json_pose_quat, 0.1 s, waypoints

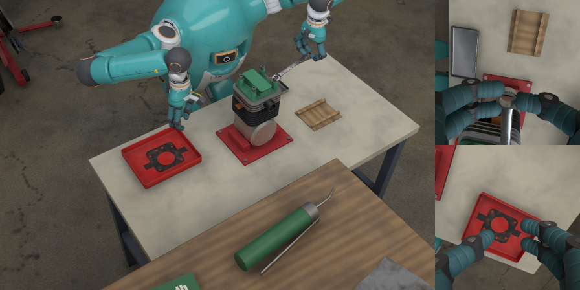R 413 -353 275, 0 -1 -100, 48 -88 1, 28, tips 0 -23 145, 12 22 147, -12 22 147. L 421 143 308, -11 6 -99, 99 8 -10, 10, tips 0 15 128, 12 -11 130, -12 -13 131. Base. Camera 1367 -857 1374, -55 37 -75, 56 83 -1
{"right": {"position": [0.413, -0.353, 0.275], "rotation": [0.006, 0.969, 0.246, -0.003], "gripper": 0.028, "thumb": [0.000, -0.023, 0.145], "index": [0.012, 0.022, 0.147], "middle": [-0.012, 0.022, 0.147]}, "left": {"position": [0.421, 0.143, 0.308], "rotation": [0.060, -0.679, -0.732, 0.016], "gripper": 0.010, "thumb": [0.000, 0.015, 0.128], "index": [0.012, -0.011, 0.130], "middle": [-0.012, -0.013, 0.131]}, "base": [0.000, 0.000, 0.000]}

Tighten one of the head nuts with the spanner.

{"right": {"position": [0.413, -0.353, 0.274], "index": [0.012, 0.021, 0.147]}, "left": {"position": [0.462, 0.140, 0.309], "rotation": [0.061, -0.772, -0.633, 0.011], "gripper": 0.000, "thumb": [0.000, 0.005, 0.123], "index": [0.012, -0.002, 0.125], "middle": [-0.012, 0.000, 0.122]}}
